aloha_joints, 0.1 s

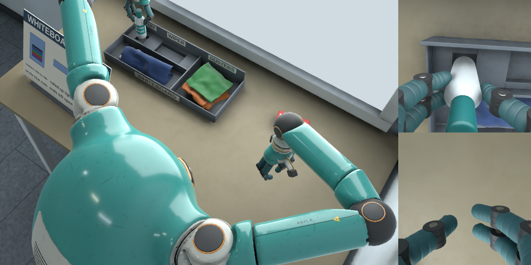R joints 116 62 -88 121 97 -78 -82, 416 -115 139, 0 -1 -100, -97 26 -1, 15, tips 0 -16 145, 12 15 146, -12 15 147. L joints 106 96 -108 60 -62 73 -91, 465 645 118, -1 0 -100, 31 -95 0, 28, tips 0 23 145, 12 -21 146, -12 -23 147. Torso joints 411. Base. Camera -132 -414 1264, 34 40 -85, 79 -62 3
[1.847, 1.669, -1.893, 1.053, -1.087, 1.276, -1.591, 0.22, 0.000, 0.023, 0.145, 0.012, -0.021, 0.146, -0.012, -0.023, 0.147, 2.031, 1.080, -1.531, 2.107, 1.694, -1.359, -1.436, 0.12, 0.000, -0.016, 0.145, 0.012, 0.015, 0.146, -0.012, 0.015, 0.147, 0.411, 0.000, 0.000, 0.000]

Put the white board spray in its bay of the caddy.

[1.843, 1.666, -1.892, 1.050, -1.085, 1.272, -1.592, 0.10, 0.000, 0.008, 0.140, 0.012, -0.011, 0.143, -0.012, -0.010, 0.143, 2.031, 1.080, -1.531, 2.107, 1.694, -1.359, -1.436, 0.12, 0.000, -0.017, 0.145, 0.012, 0.016, 0.147, -0.012, 0.016, 0.147, 0.411, 0.000, 0.000, 0.000]
